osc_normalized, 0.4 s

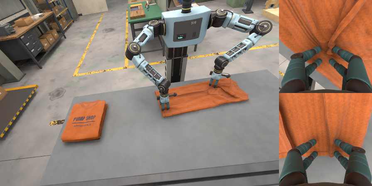R 461 -232 819, 0 0 -100, 100 6 0, 44, tips 19 -30 132, 19 30 131, -19 31 131, -19 -29 131. L 300 212 820, 0 0 -100, 80 -60 0, 26, tips 19 25 130, 19 -18 129, -19 -17 129, -19 17 129. Base. Camera 1086 -352 1635, -70 -6 -71, 6 99 -13

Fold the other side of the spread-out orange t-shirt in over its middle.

[0.001, 0.001, 0.030, 0.000, 0.000, 0.000, 0.23, 0.000, 0.000, 0.000, 0.000, 0.000, 0.000, 0.000, 0.000, 0.000, 0.000, 0.000, 0.000, 0.008, -0.007, 0.031, 0.000, 0.000, 0.000, 0.50, 0.000, -0.001, 0.008, 0.000, -0.011, 0.005, 0.000, -0.011, 0.006, 0.000, 0.008, 0.006, 0.000, 0.000, 0.000]
